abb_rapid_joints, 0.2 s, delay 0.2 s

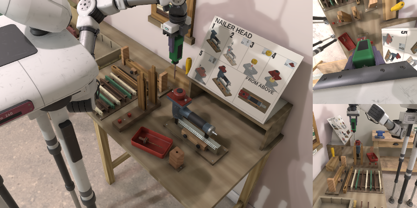R joints -55 117 68 101 58 104 30, 668 -31 412, 0 0 -100, 100 8 0, 42. Torso joints 675. Base. Camera -39 -789 1110, 44 55 -70, 78 -62 0
MoveAbsJ [-54.7,117.1,67.9,101.1,58.3,103.8,29.8], vmax, fine, tool0;
g_MoveTo 41.7;
Set_torso [674.9];
Set_base [0.0,0.0,0.0];

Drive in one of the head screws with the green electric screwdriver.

MoveAbsJ [-54.9,116.9,67.2,106.9,56.9,101.2,24.7], vmax, fine, tool0;
g_MoveTo 31.8;
Set_base [-0.2,-0.1,0.0];
